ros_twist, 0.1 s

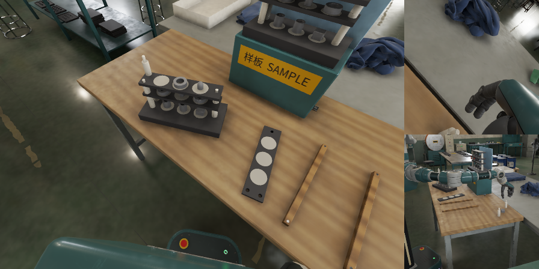R 517 -660 101, -2 0 -100, 96 -27 -2, 48, tips 15 15 124, 24 78 125, 6 78 125, -10 41 66, -21 39 60. Base. Camera 121 6 504, 54 10 -83, 17 -99 0

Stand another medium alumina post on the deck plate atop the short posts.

twist: {linear: {x: -0.001, y: -0.001, z: -0.149}, angular: {x: 0.04, y: 0.01, z: 0.00}}
gripper: {position: 0.043}
thumb: {thumb_x: -0.005, thumb_y: -0.020, thumb_z: 0.001}
index: {index_x: 0.000, index_y: 0.018, index_z: 0.000}
middle: {middle_x: 0.000, middle_y: 0.020, middle_z: 0.000}
ring: {ring_x: 0.000, ring_y: 0.000, ring_z: 0.000}
little: {little_x: 0.000, little_y: 0.000, little_z: 0.000}
cmd_vel: {linear: {x: 0.000, y: 0.000}, angular: {z: 0.00}}
